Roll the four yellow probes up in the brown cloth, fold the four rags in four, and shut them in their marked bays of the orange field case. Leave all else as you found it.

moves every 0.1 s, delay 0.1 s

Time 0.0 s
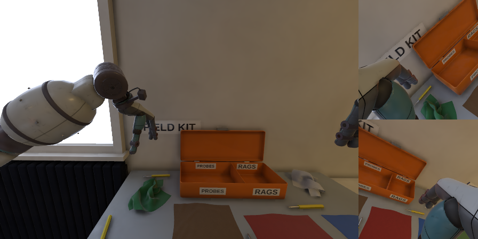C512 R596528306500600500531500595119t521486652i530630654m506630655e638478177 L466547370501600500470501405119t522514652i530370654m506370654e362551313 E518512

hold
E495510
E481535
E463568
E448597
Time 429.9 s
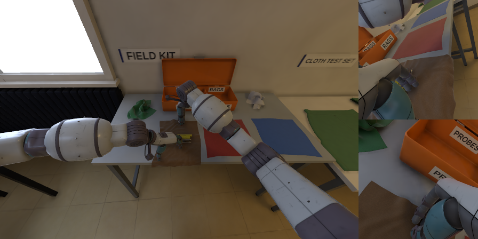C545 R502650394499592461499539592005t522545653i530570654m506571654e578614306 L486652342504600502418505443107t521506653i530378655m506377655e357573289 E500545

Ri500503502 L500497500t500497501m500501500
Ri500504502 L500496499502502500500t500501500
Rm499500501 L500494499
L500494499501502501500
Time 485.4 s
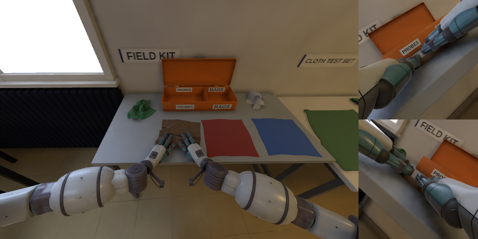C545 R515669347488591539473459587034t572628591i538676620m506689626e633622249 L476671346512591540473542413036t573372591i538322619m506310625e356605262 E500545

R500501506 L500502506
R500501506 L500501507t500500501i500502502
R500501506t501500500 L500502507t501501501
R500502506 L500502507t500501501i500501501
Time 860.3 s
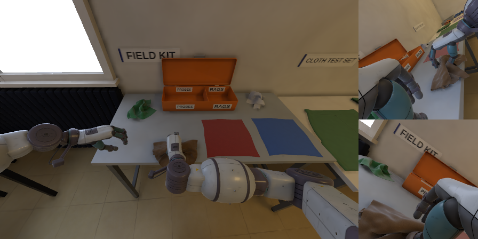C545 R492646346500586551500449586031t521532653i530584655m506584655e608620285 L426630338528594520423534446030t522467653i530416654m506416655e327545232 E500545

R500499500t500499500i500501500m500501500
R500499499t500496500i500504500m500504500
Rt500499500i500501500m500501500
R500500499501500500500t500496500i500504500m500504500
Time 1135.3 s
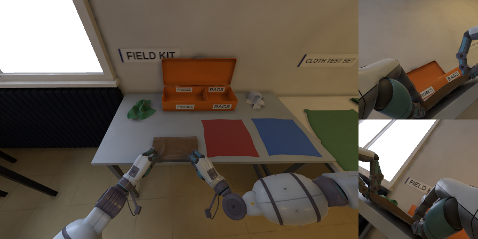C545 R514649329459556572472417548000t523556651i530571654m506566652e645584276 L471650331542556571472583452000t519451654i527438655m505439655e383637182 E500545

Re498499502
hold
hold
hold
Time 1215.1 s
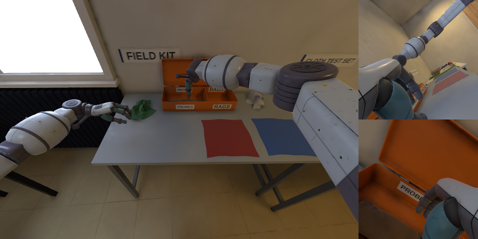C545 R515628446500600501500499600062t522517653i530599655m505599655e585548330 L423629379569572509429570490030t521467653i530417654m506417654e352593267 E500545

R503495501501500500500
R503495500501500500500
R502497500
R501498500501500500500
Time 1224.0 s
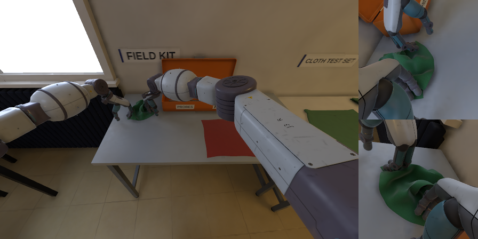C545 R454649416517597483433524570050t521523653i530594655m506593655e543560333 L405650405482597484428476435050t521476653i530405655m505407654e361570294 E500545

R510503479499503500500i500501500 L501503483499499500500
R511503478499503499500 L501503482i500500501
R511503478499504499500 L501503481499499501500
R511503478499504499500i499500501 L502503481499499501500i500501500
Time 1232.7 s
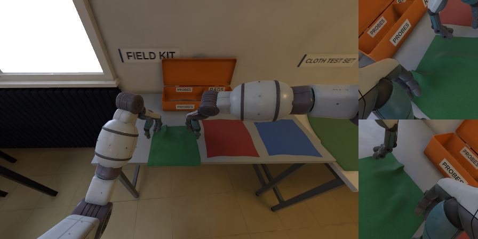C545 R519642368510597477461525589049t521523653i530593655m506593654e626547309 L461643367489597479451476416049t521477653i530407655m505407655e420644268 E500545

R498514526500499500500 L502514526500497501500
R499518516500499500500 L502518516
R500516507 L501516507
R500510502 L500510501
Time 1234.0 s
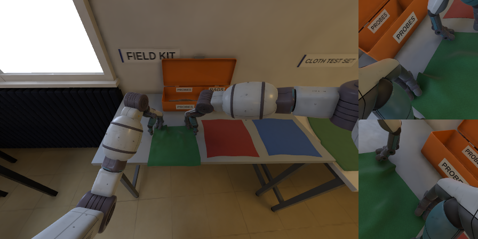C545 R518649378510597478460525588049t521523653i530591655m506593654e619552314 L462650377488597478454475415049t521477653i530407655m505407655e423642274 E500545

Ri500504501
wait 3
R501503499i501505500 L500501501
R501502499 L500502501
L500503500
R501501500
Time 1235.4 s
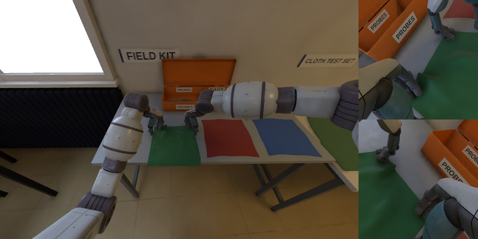C545 R519649378510597477460525588050t521523653i530594655m506593654e619552314 L462651377488597478454476414049t521477653i530407655m506407655e423642273 E500545

R506502500i500502500 L499502500
R506502499 Li500499500m500499500
R506502499
R505502500i500501500 L499502501
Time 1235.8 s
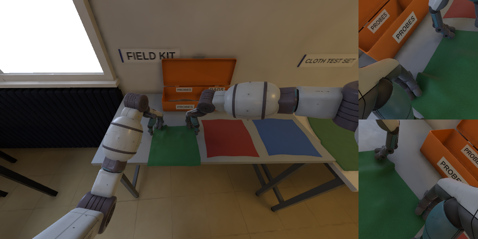C545 R520649378510597477460525588050t521523653i530595655m506593654e621551313 L462651377488597479454476414049t521477653i529408655m506407655e423642273 E500545

R505502500i499500500
R505502500i500499500
R505502499 L499502500m499499500
R505502499
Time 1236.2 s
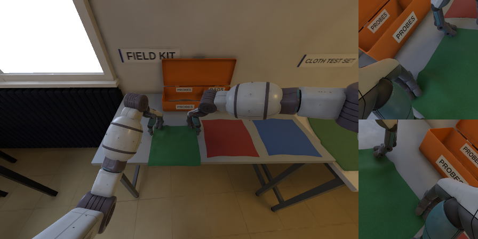C545 R522649378510597477460525588050t521523653i529594655m506593654e622552312 L462651377489597479454476415049t521477653i530408654m506407654e423642273 E500545

R505502500 Li500498500
R504501500 L499502500
hold
hold
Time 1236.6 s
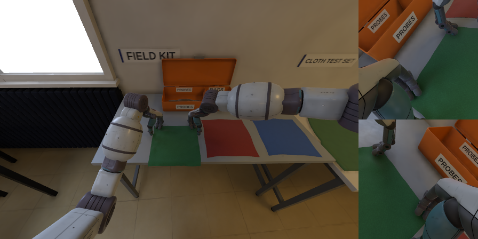C545 R524649378510597477460525588049t521523653i530593655m506593654e623551311 L462651377488597479454476415049t521477653i530407654m505406654e422642273 E500545

hold
R501497498501500500500 L499498499500499500500m501500500
R501492495502500501500t500499500 L499492496501499499500t500501500
R501485488505500502500 L499485489504500498500
R501482480508499503500t500498500i500501500m500502500 L499481480507500497500t500502500i500499500m500499500
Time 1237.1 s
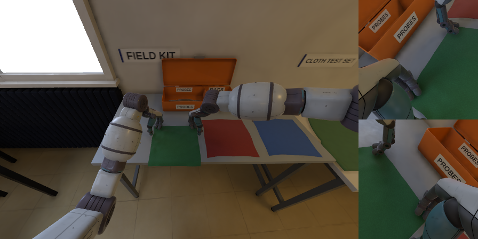C545 R524648377510597478459524588050t521523653i530594655m506593654e625551309 L462649376489597479455476414050t521477653i530406654m506406654e422643272 E500545

R501483470511499505500 L499483470511500495500
R501486463513500507500e532505470 L499485464513499493500t500502500i500499500m500498500
R501488459514500507500t500498500i500501500m500501500e532510467 L499488460514499492500
R501489459515500507500i500501500e531514465 L498488460514499492500t500502500i500499500m500498500
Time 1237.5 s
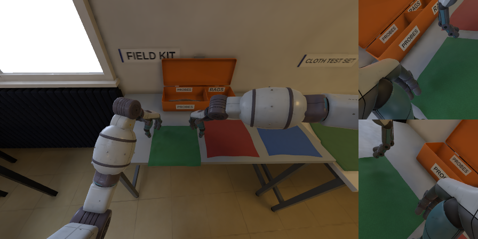C545 R525641367504600493458508590053t521521653i530594655m506595654e635551301 L462643367496600493454492412053t521478653i530405654m506405654e420648260 E500545

R501490459515500507500i500502500m500502500e528516465 L499489460514500493500i500498500
R501490459514499507500m500501500 L499489461514500493500t500502500
R501490459514499507500t501498500i500502500m500502500 L499489461514500492500t500502500i500498500m500498500
R501492460515500507500m500501500 L499491461514500492500
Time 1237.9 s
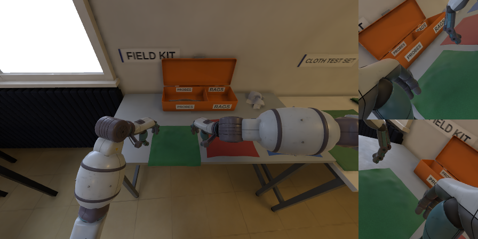C545 R525636352494599515458484590056t521520653i530596655m506597654e647557286 L462637352507599514455515412056t521480653i530403654m506403654e418655236 E500545

R500496463515500507500t500498500i500502500m500502500 L500496464515499492500t501502500
R499502467515500507500i500501500m500501500e513522469 L501501468515499493500i500499500m500499500e507500426
R499508471515500507500t500498500i500501500m500501500 L502507472515499493500i500499500e506495426
R499511474515500507500i500501500m500501500 L501510475515499493500t500501500i500498500m500499500
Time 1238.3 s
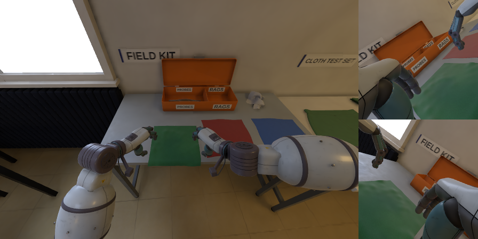C545 R524633338485592535461462584060t521518653i530598655m506598654e654566272 L462635338517592534458538417060t521482653i530402654m506402654e421657208 E500545

R498513475514499507500 L502512475515499492500
R498513475515499507500t500499500i500501500m500501500 L502512475515499492500t500502500m500499500
R498514475515500507500i500501500m500501500 L502512475515499492500t500501500
R498515475515500507500t500499500i500502500m500501500e499524481 L502513476515499492500t500501500i500499500m500499500
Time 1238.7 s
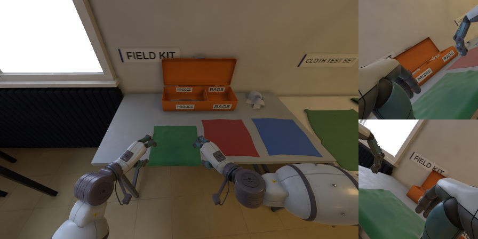C545 R524636328476581553465442574062t521517653i530599655m506599654e656576261 L463638328525581552464558427062t522483653i530400654m506401654e423652179 E500545

R498515477515500507500e497523485 L502514477515499492500e466468452
R498517480515500507500 L502517480515499493500
R497519486512500506500 L502519487512499494500
R497520494509500504500 L502519495509499495500
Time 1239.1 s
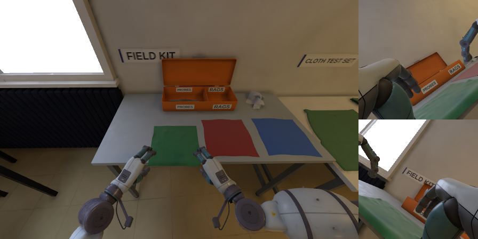C545 R523641320469566569472424559064t521516653i530601655m506600654e655586255 L464642320532566568472576441064t521484653i530399654m506400654e410640160 E500545

R498520500507500503500 L501520500507499496500e425474529
R498520501506499503500 L501522501506500497500e425473541
R498524504507499503500 L501526504506500497500e434477551
R497530510508500503500 L502531510508500497500e454488555
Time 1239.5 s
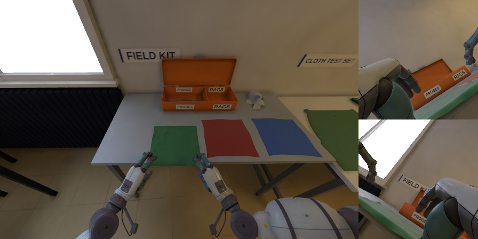C545 R522648318465555576477417550064t521516653i530601655m506600654e652593254 L465649319535555576477583450064t521484653i530399654m506400654e380629169 E500545

R498530518506500503500 L502530518507500497500
R498521524503500502500 L502521524
R499512522e491505512 L502512522
R500507516e494501510 L501507516
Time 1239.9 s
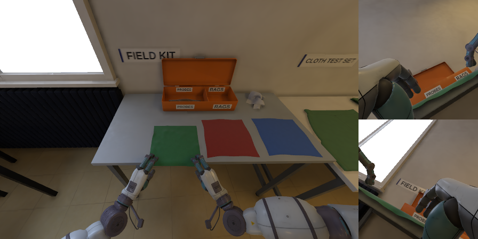C545 R521658325462547580480412542064t521516653i530601655m506600654e647600257 L466659325537547580480588458064t521484653i530399654m506400654e369627187 E500545

R500504509 L500504508
L500502503
hold
hold
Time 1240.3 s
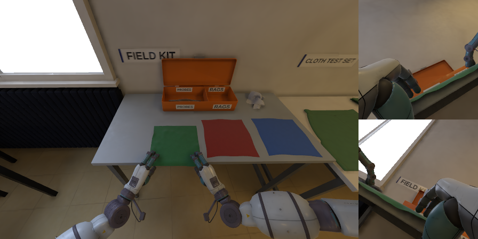C545 R520660330462547580480412543064t521516653i530601655m506600654e645601260 L466662330537547580480588457064t521484653i530399654m506400654e370630191 E500545

hold
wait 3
L499500499
hold
hold
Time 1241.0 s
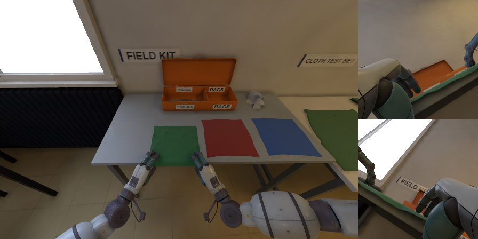C545 R520660330463547580480412543064t521516653i530601655m506600654e645601260 L466662330537547580480588457064t521484653i530399654m506400654e370629191 E500545

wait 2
L500501500
L500502500
L500502500
R500501500 L500502500
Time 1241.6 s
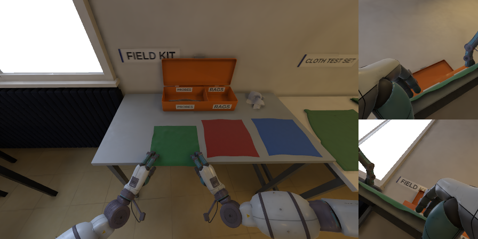C545 R520660330463547580480412543064t521516653i530601655m506600654e645601260 L466662330537547580480588457064t521484653i530399654m506400654e370629191 E500545

hold
R500500500 L500502500
L500502501
L500502500
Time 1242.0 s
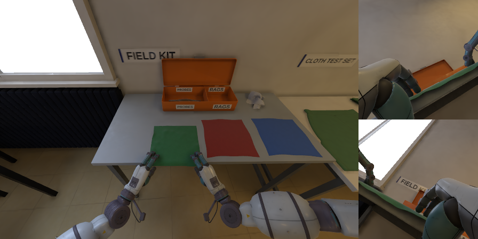C545 R520660330463547580480412543064t521516653i530601655m506600654e645601260 L466663330537547580480588457064t521484653i530399654m506400654e370629192 E500545

L500502500
R500501500 L500502500
L500502501
R500500500 L500502500
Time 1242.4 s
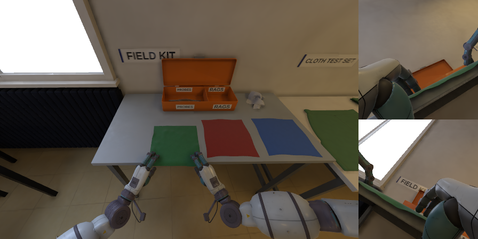C545 R520660330463547580480412543064t521516653i530601655m506600654e645601260 L466664330537547580480588457064t521484653i530399654m506400654e370630192 E500545

R500499498 L500502498
R500500497 L500502496
R500501495 L500502495
R500500496 L500502495
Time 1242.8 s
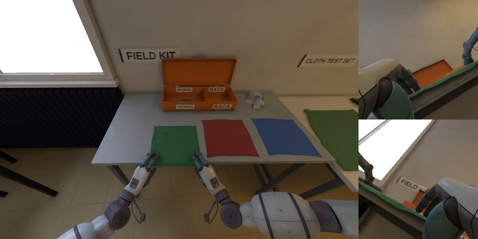C545 R520660329463547580480412543064t521516653i530601655m506600654e645601260 L466664329537547580480588457066t521484653i530398654m506398655e369629192 E500545

R500500496 L500502496m499502500
R500500496 L500502496i500502500m499503500
R500501495 L500501495
R500500495 L499502494
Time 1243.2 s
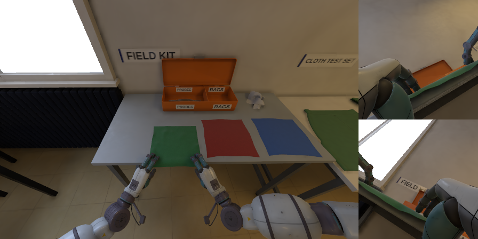C545 R520660327463547580480412543064t521516653i530601655m506600654e645601259 L466664327537547580480588457066t521484653i530398654m505397655e369629191 E500545

R500500495 L499502495i500503500m500504499
R500500496 L500502495
R500501496 L500502495m501505499
R500500496 L500502495i500503500
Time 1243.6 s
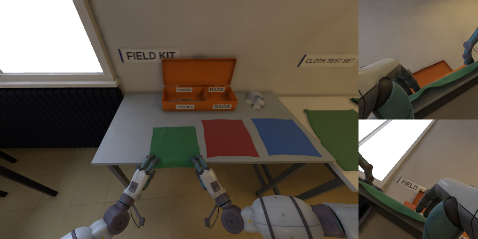C545 R520661325463547580480412543064t521516653i530601655m506600654e646601258 L466664325537547580480588457066t521484653i530398654m505398654e368628190 E500545

Li500504500
Lm500505499
Li500504501m500506500
hold
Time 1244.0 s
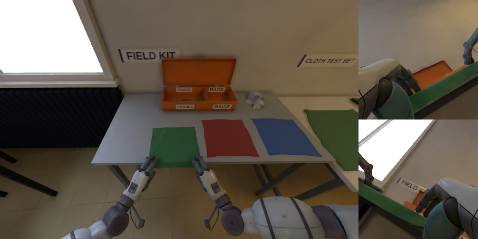C545 R521661324463547580480412543064t521516653i530601655m506600654e646602257 L466664324537547580480588458066t521484653i530398655m506398654e368627190 E500545

R500500500 Li500504500
hold
hold
Li500504500m500506499
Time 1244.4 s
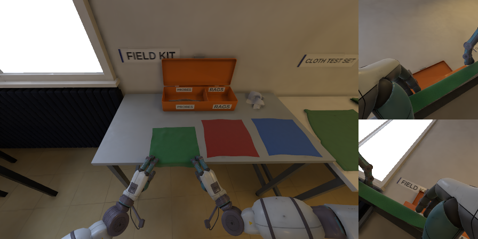C545 R521661324463547580480412543064t521516653i530601655m506600654e646602257 L466664324537547580480588458065t521484653i530400654m506399655e368627190 E500545

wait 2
Li500504499
hold
Li500504499
hold
Lm501506499
Li500504500
hold
R500500502
R500501507
R500502510
Lm500506498
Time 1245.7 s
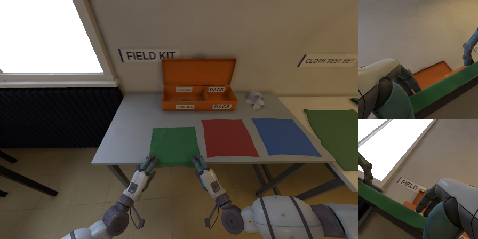C545 R521661326463547580480412543064t521516653i530601655m506600654e646602258 L466664324537547580480588458064t521484653i530400654m506399655e368627190 E500545

hold
R500500500
Lm499506499
Lm499505500
R500501500 Li500503501
hold
R500502500
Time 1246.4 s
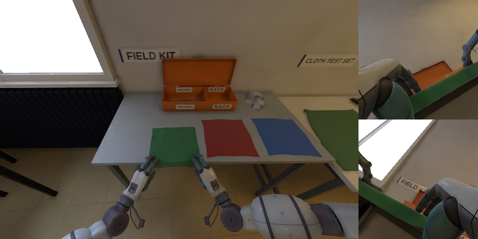C545 R521661327463547580480412543064t521516653i530601655m506600654e645602258 L466664324537547580480588458064t521484653i530399655m505399654e367627190 E500545

R500501501
R500501501
R500501501 Li500504499m500505500
hold
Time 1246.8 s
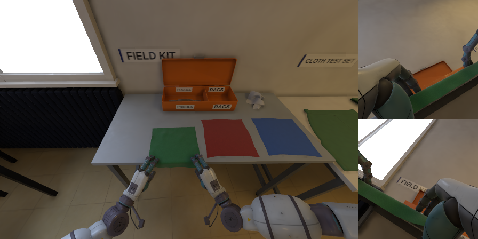C545 R521661327463547580480412543065t521516653i530601655m506601654e645602258 L466664324537547580480589458064t521484653i530399655m505400654e367627190 E500545

R500502500
Ri500499500
hold
R500501500 Li500503500m501505500
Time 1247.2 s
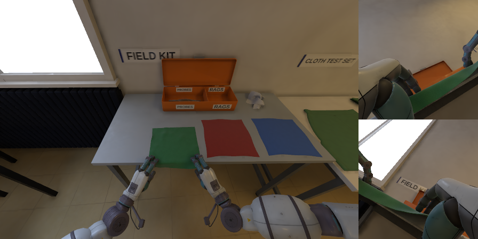C545 R521662327463547580480412542065t521516653i530602655m506602654e645602258 L466664324537547580480589458064t521484653i530400655m505400654e367627190 E500545

R500501498i499498500m501499500
R500502497m501498500
R500502496
R500501497i500497500
